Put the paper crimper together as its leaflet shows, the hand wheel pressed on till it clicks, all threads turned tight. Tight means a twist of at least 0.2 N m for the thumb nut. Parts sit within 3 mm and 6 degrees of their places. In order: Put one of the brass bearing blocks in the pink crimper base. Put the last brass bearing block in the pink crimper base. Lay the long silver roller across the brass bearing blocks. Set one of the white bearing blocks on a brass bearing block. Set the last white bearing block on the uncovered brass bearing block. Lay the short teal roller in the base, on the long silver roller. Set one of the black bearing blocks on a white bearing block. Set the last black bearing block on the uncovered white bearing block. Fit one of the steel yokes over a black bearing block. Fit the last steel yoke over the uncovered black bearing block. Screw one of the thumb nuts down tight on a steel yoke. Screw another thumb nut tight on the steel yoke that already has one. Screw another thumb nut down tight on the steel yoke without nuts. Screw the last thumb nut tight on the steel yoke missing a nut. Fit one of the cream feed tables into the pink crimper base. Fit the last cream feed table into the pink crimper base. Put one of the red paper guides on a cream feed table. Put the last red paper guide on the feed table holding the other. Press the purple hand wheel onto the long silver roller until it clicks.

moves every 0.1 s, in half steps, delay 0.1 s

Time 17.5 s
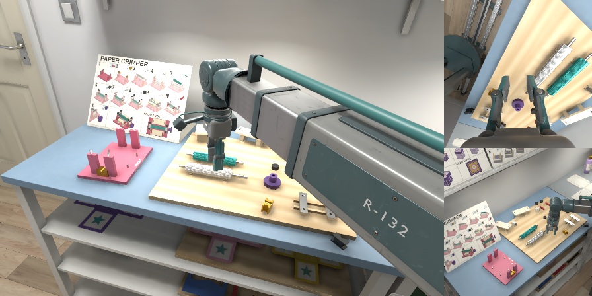C531 R503595394500600501461499592037e515539372

R580466473500456500500
R585486472498452499500
R586502471498452499500
R586512471498452499500
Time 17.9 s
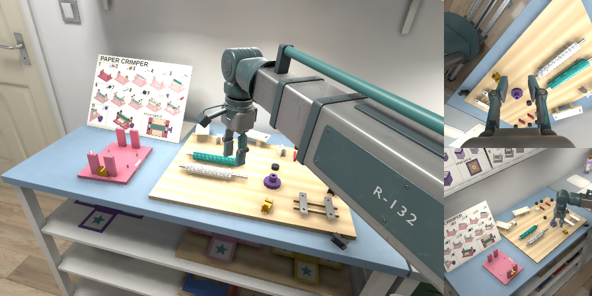C531 R517591389500600500438500579039e527536367

R586524471500452500500
R585538472500452500500
R581560475501454498500
R573580476501460498500
